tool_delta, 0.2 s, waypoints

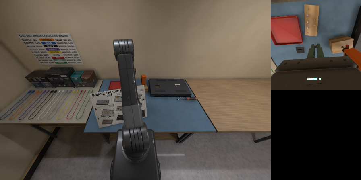R -51 610 781, 0 100 1, 100 0 2, 8. Base. Head 0 45. Camera 757, 0 71 71, 100 0 0

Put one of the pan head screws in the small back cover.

R477522468500500501492 B500500500
